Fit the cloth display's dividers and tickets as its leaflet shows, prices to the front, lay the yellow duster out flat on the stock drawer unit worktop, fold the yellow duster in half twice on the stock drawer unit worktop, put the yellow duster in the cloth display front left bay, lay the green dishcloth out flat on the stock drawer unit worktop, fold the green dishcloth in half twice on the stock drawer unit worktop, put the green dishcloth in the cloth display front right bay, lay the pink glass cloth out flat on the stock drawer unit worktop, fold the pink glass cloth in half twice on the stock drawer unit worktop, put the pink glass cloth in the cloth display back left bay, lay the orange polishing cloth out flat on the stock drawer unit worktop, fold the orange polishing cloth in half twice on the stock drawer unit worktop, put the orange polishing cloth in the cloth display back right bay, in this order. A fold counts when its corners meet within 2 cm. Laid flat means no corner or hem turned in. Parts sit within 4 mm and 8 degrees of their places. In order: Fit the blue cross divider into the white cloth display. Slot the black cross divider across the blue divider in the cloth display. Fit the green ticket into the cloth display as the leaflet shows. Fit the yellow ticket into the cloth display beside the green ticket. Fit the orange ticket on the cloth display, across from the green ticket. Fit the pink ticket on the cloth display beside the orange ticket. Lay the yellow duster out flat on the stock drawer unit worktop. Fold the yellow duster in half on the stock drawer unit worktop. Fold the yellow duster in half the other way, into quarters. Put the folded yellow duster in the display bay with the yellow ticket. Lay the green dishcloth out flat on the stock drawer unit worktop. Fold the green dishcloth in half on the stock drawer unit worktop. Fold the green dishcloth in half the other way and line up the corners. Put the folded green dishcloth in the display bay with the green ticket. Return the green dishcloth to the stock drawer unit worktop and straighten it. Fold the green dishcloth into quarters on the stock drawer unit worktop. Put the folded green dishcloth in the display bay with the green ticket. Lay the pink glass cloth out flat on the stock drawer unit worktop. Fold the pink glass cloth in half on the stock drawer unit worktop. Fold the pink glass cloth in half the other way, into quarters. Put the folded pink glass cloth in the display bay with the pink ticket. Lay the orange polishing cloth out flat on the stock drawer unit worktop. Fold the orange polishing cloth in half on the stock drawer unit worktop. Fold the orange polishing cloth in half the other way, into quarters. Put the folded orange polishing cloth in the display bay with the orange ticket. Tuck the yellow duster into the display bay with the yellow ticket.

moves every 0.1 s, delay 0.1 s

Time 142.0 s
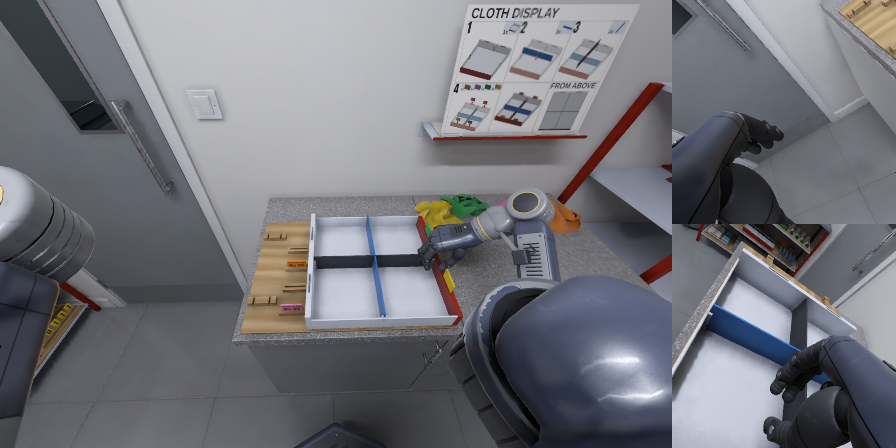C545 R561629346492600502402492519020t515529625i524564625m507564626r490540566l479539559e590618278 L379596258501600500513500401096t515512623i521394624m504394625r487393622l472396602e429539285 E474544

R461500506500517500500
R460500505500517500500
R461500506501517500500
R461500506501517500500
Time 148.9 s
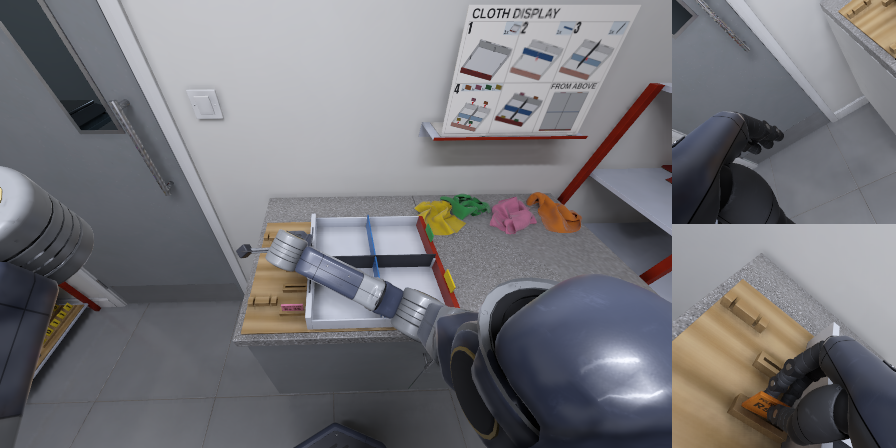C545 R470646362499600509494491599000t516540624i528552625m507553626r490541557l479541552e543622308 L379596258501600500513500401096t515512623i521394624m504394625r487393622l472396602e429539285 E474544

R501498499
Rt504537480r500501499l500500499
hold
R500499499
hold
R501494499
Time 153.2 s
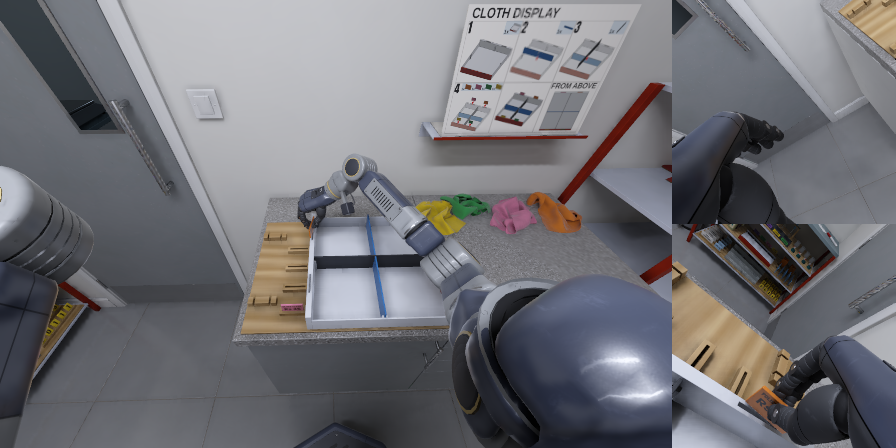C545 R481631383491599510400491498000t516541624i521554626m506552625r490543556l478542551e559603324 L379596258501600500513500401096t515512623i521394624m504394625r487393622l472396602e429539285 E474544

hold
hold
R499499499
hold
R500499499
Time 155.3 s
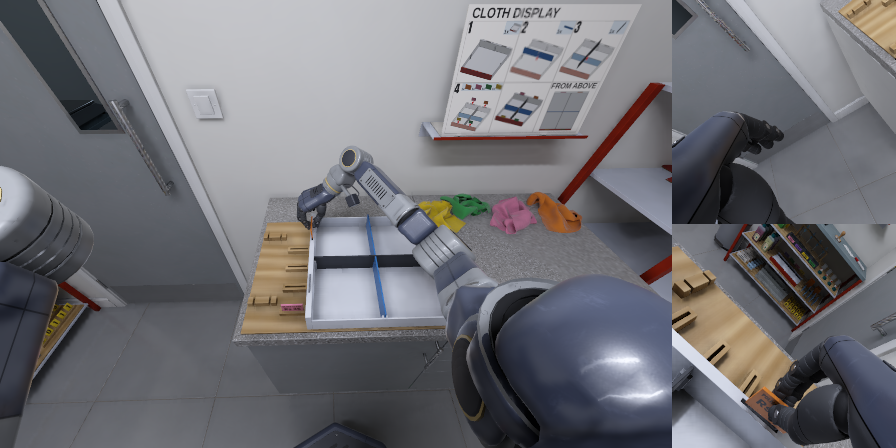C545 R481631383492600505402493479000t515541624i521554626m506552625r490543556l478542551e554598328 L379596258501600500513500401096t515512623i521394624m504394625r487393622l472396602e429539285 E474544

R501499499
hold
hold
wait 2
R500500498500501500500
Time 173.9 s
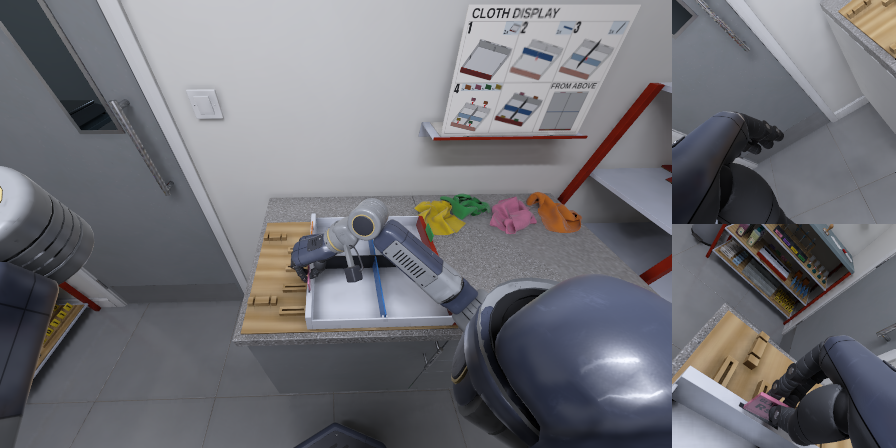C545 R483631338491599509400491499000t514540624i524552626m504554625r490543556l478541551e573618303 L379596258501600500513500401096t515512623i521394624m504394625r487393622l472396602e429539285 E474544

R501500499500504500500
hold
hold
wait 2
R500500499
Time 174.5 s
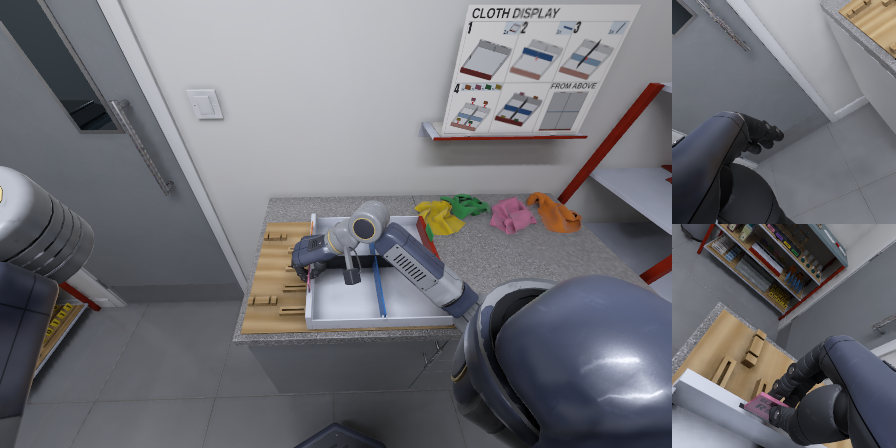C545 R483631338491599509400491503000t514540624i523552626m504554625r490543556l478541551e573618302 L379596258501600500513500401096t515512623i521394624m504394625r487393622l472396602e429539285 E474544

R500501498
R500502498
R500502498
R500502498
hold
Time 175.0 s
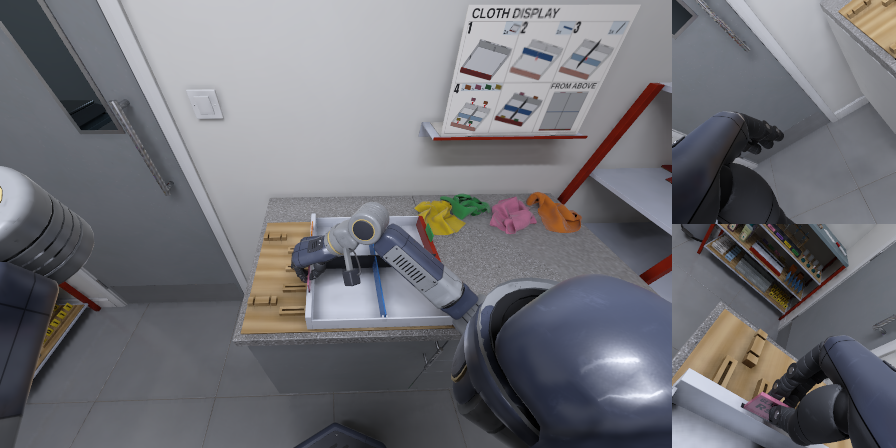C545 R483632338491599510400491503000t514540624i523552626m504554625r490543556l478541551e573619302 L379596258501600500513500401096t515512623i521394624m504394625r487393622l472396602e429539285 E474544

R501501498
hold
hold
hold
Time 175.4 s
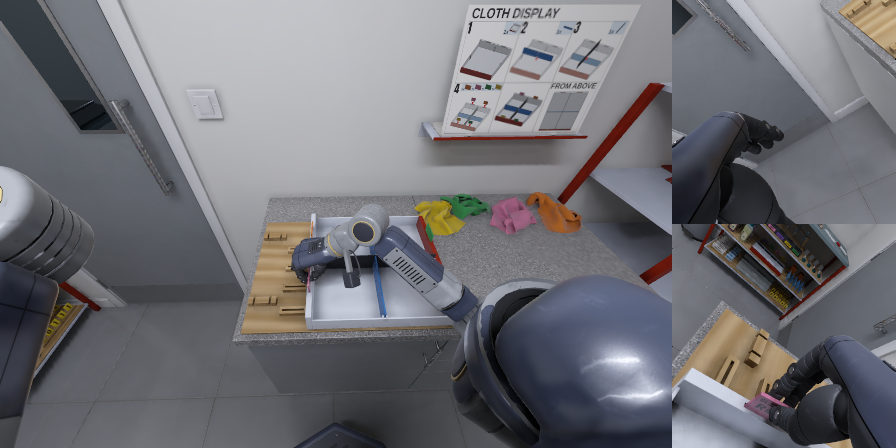C545 R483633337491599510400491503000t514540624i523552626m504554625r490543556l478541551e573619301 L379596258501600500513500401096t515512623i521394624m504394625r487393622l472396602e429539285 E474544

R500500499500499500500
hold
R500500499499499500500
R500501500498499500500
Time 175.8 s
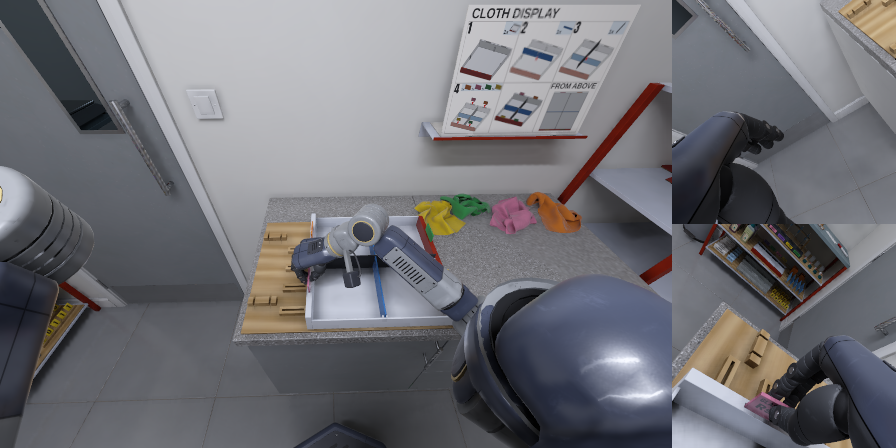C545 R483633337491599509400491502000t514540624i523552626m504554625r490543556l478541551e573619301 L379596258501600500513500401096t515512623i521394624m504394625r487393622l472396602e429539285 E474544

R500502500497500500500
R500502500497500500500
R500502500497500500500
R501502500497500500500
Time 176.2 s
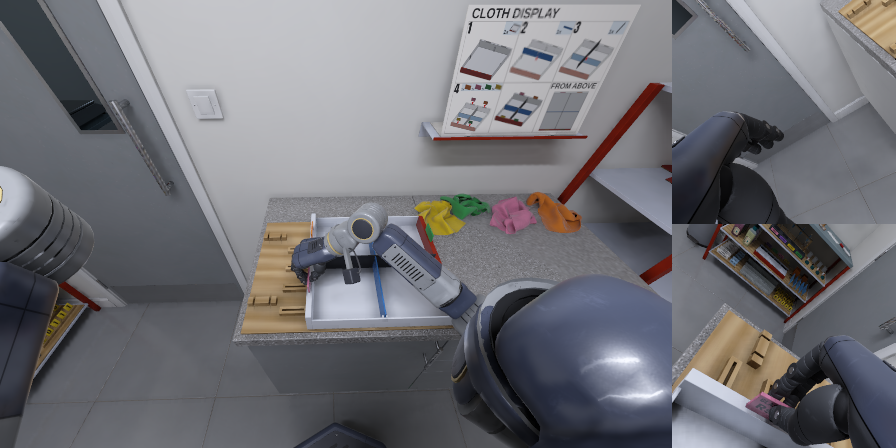C545 R483634338491599505400491502000t514540624i523552626m504554625r490543556l478541551e573619302 L379596258501600500513500401096t515512623i521394624m504394625r487393622l472396602e429539285 E474544

R501502501497500500500
R500502501497500500500
R500502500498500500500
R501501500498500500500
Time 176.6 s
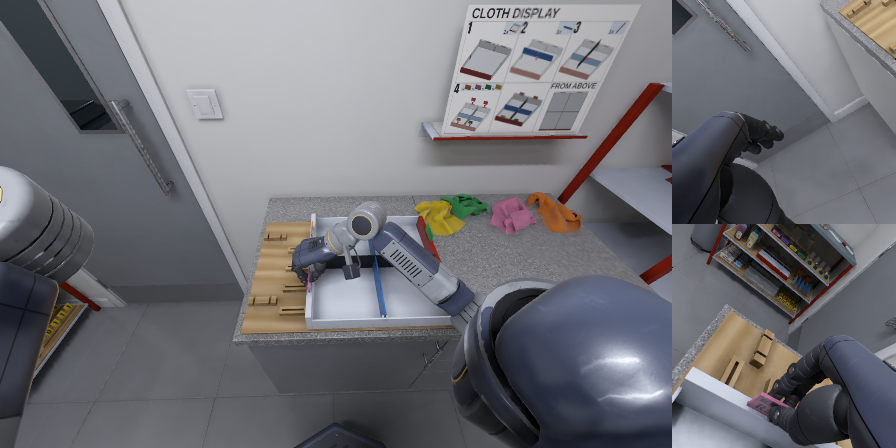C545 R483635338491600500400491502000t514540624i523552626m504554625r490543556l478541551e572619303 L379596258501600500513500401096t515512623i521394624m504394625r487393622l472396602e429539285 E474544

R501501500498500500500
R500501500
R500502499
R500502499
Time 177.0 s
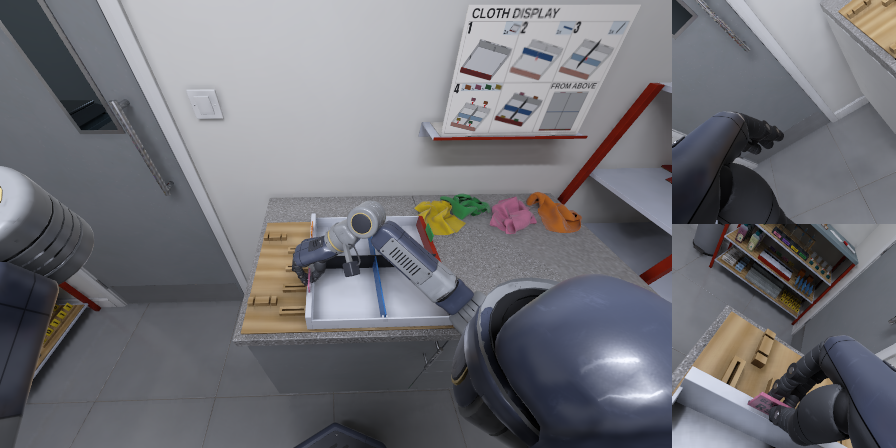C545 R483636338491600498400491502000t514540624i523552626m504554625r490543556l478541551e572619303 L379596258501600500513500401096t515512623i521394624m504394625r487393622l472396602e429539285 E474544

R501502499
hold
hold
R500502499t505528487i496483493m501487493
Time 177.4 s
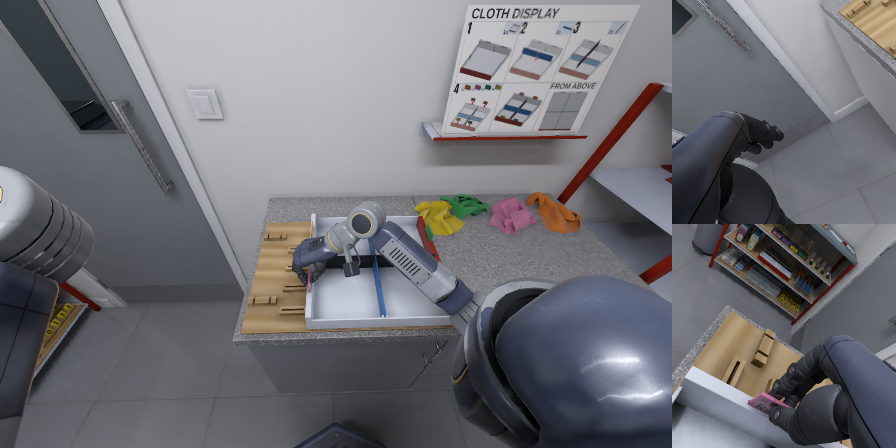C545 R483636339491600498400491502000t514540624i523552626m504554625r490543556l478541551e572619303 L379596258501600500513500401096t515512623i521394624m504394625r487393622l472396602e429539285 E474544

Rt501510497i499494498m501495498
R500501499t500499500i501500500m499501500
Rt500498500i501502500m498502500
Rt500497500i500505501m499503500
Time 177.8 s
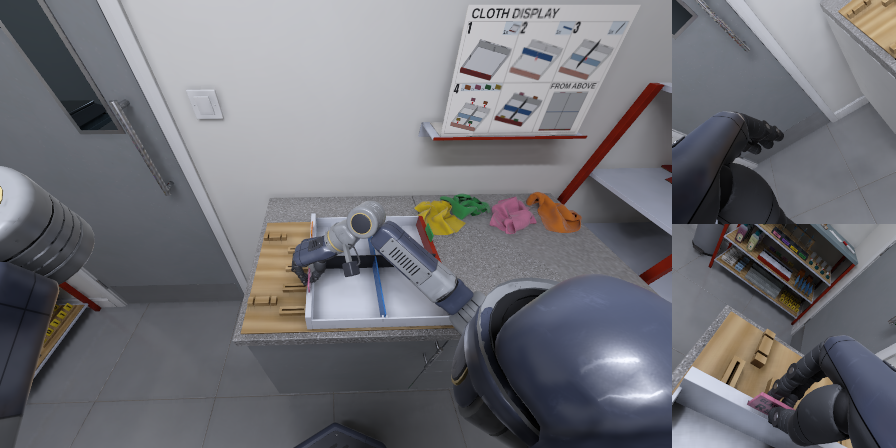C545 R483636338491600498400491502002t514538625i524554626m505555625r490543556l478541551e572619303 L379596258501600500513500401096t515512623i521394624m504394625r487393622l472396602e429539285 E474544

Rt500497500i500506501m499504500
Rt501491500i500511499m500510500r500500503l500500503
R501499499t501493500i500508499m501507500r500499504l500499503
Ri500505499r500498507l501498506
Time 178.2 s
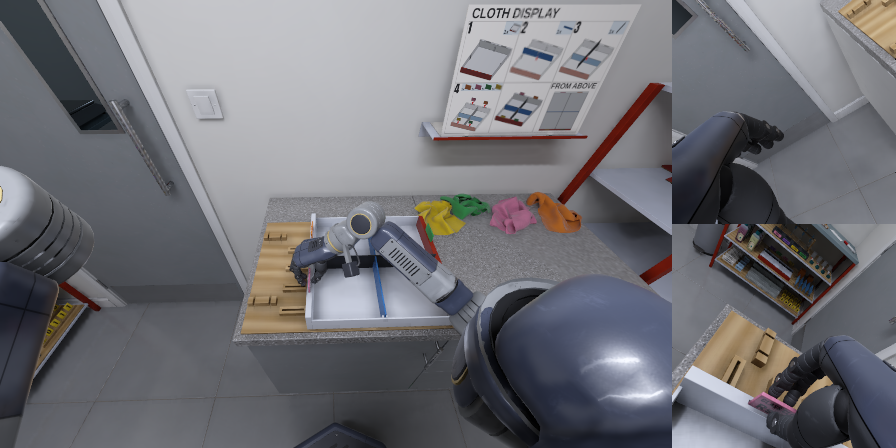C545 R483636338491600498400491502018t515531625i523563626m505564625r490542558l478541553e572619303 L379596258501600500513500401096t515512623i521394624m504394625r487393622l472396602e429539285 E474544

Rm501500500r500499504
R500498499m501500500r500501503l500500503
R500490499r500500502l500500502
R501480499500501500500t500498500i500501500m501502500r500500502l500500502
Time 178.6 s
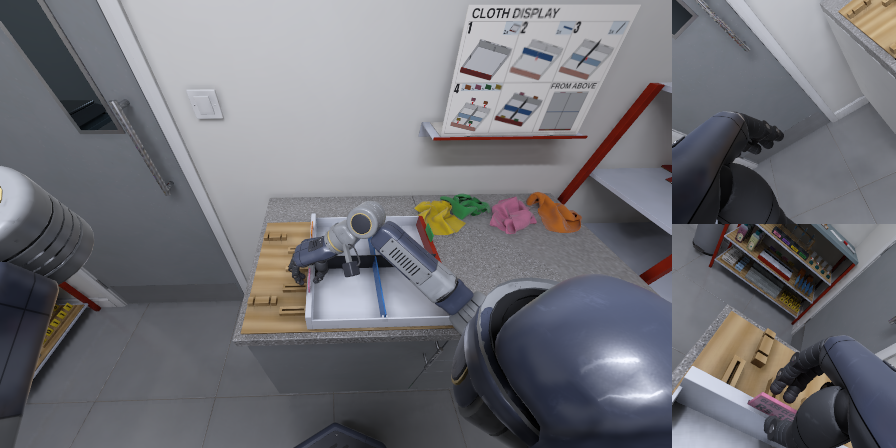C545 R483635338491600498400491502020t515529625i524565626m506564625r490542563l478540558e572618304 L379596258501600500513500401096t515512623i521394624m504394625r487393622l472396602e429539285 E474544

R505475499500504501500
R511476500500507502500t500497500i500503500m500503500r500499501
R517481501501511502500t500497500m500503500r500499501
R521487501502514503500t500497500i500503500m500503500e512505483
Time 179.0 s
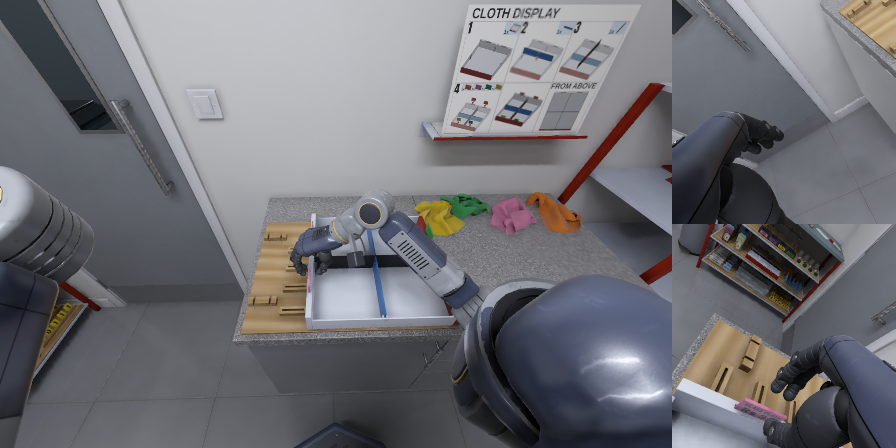C545 R486626339489599499401489510025t515527625i524567626m506567625r490541565l479539559e573616305 L379596258501600500513500401096t515512623i521394624m504394625r487393622l472396602e429539285 E474544

R522489502502516504500t500496500i500503500m500503500
R522490502502516503500
R522490501502516503500t500496500i500504500m500504500
R522490501502515503500m500503500
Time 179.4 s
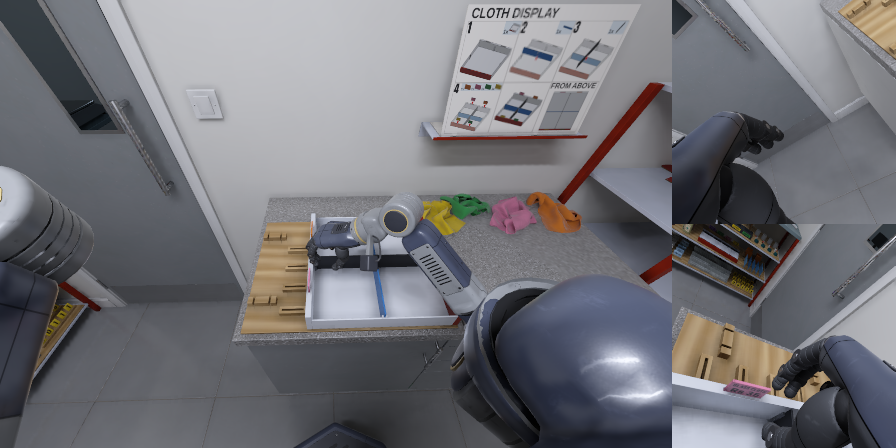C545 R496620341484599506408483536033t515522625i524571626m506571625r490540566l479539559e578621293 L379596258501600500513500401096t515512623i521394624m504394625r487393622l472396602e429539285 E474544

R522490501502515503500t500495500i500505500m500505500
R523490502501516503500t501498500i500503500m500502500
R523490502501516503500t501495500i500505500m500505500
R521490501502515503500t500497500i500502500m500503500
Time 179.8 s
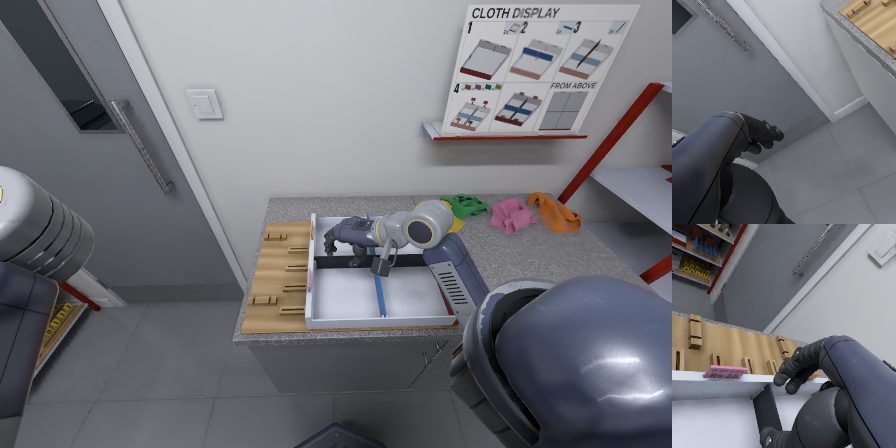C545 R506616342481597513420477556042t515519625i524576626m507575625r490540566l479539559e577625284 L379596258501600500513500401096t515512623i521394624m504394625r487393622l472396602e429539285 E474544

R516492501502512502500t500496500i500504500m500504500
R511495500501508501500
R506498500
R502499499500501500500
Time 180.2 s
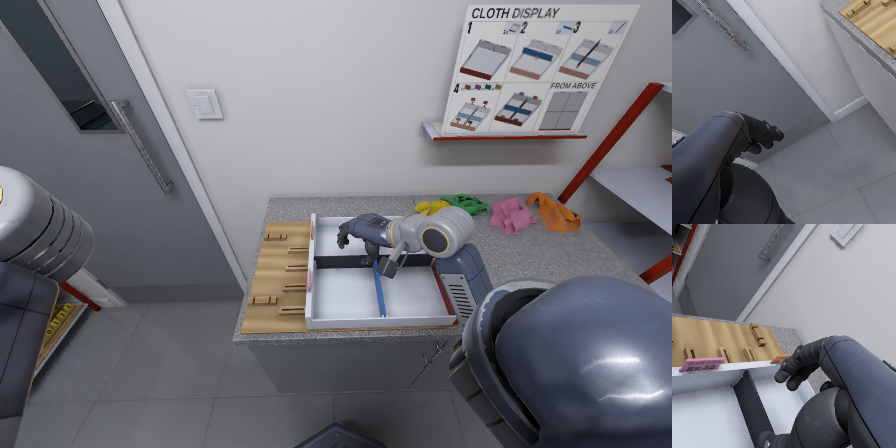C545 R511613343481597517429474566049t515515625i524579626m507579625r490540566l479539559e576627280 L379596258501600500513500401096t515512623i521394624m504394625r487393622l472396602e429539285 E474544

hold
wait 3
R499500499
hold
hold
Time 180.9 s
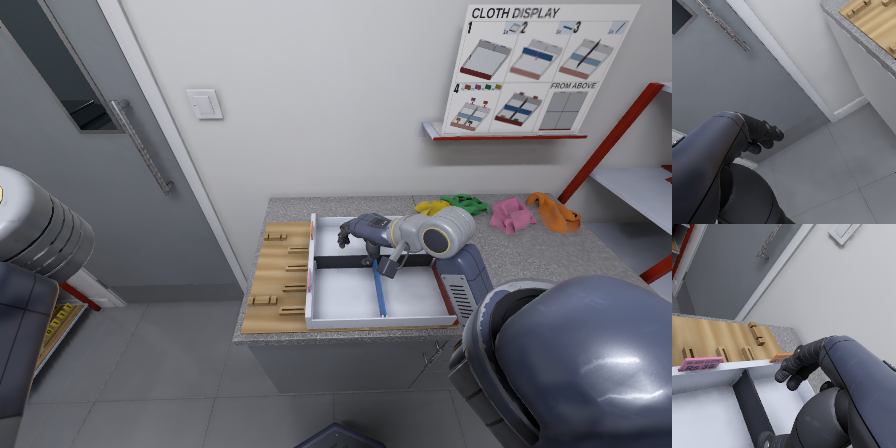C545 R511614343481597517429474566050t515515625i524579626m507579625r490540566l479539559e576627280 L379596258501600500513500401096t515512623i521394624m504394625r487393622l472396602e429539285 E474544

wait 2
L500500500
L500500502501500500500
L500501504
L500502505502499500500
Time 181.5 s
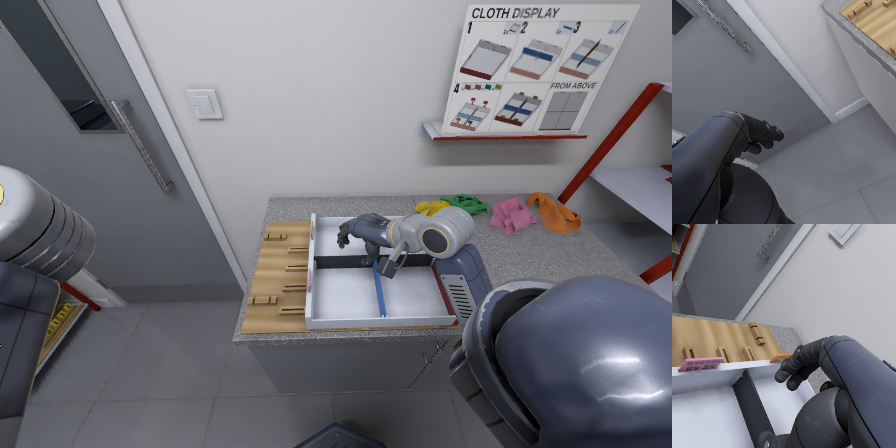C545 R511614343481597517429474566050t515515625i524579626m507579625r490540566l479539559e576627280 L379596259501600500513500401096t515512623i521394624m504394625r487393622l472396602e429539285 E474544

L500502507503499500500e503506503
L500502509503499500500e504508504
Re503498501 L500503512504499500500e505507504
L500504513505499500500e506507504
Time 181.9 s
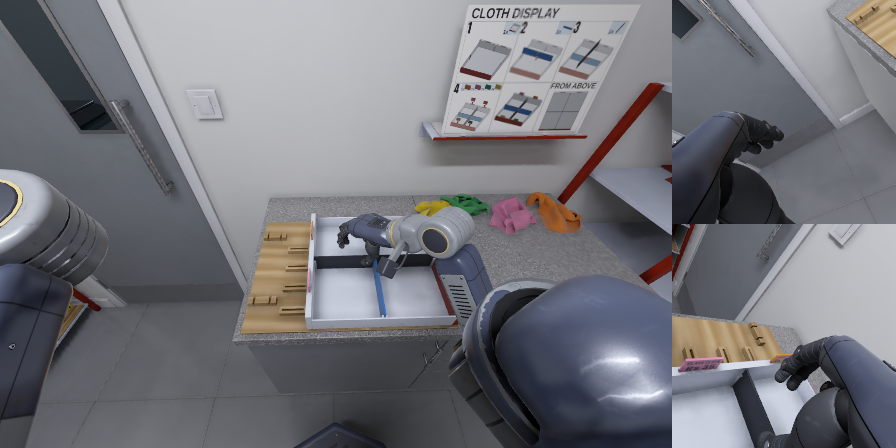C545 R511614343481597517429474566050t515515625i524579626m507579625r490540566l479539559e576627280 L379597264501600505514505401096t515512623i521394624m504394625r487393622l472396602e431542286 E474544

L501503515505498500500e506508503
L501503516506498500500e508509504
L502504517506498499500e508510504
L502504519507498499500e509511504
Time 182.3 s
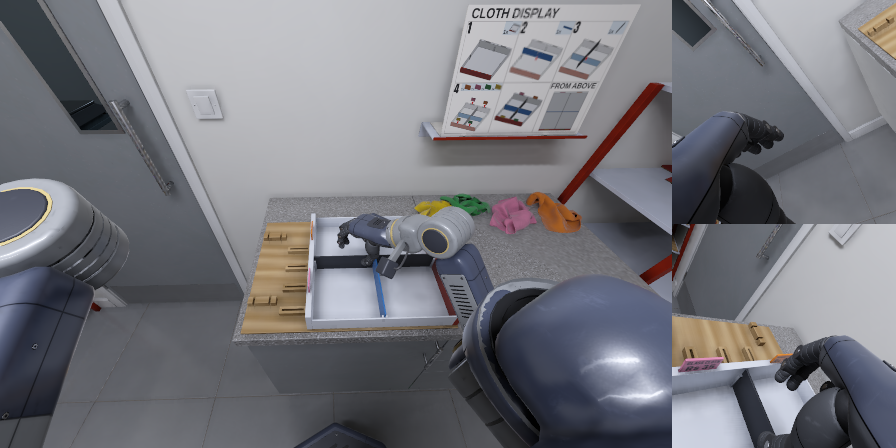C545 R511613343481597517429474566050t515515625i524579626m507579625r490540566l479539559e577626280 L379599272501599513517513402096t515512623i521394624m504394625r487393622l472396602e434545288 E474544

L503504521508498499500e509512504
L504505522508498498500e510513504
L505504522508498498500e511514504
L506504522509498498500e512515504
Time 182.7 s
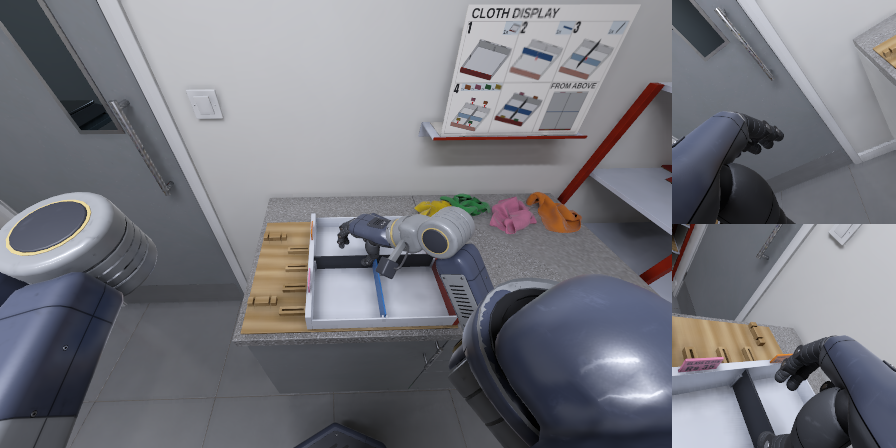C545 R511614343481597517429474566050t515515625i524579626m507579625r490540566l479539559e576627279 L380601283503597525521524405096t515512623i521394624m504394625r487393622l472396602e438551290 E474544

Re501500502 L506504522510498498500e512515503
L507504523511497497500e513516502
L509502523511497496500e515517502
L511502522511497495500e515518501
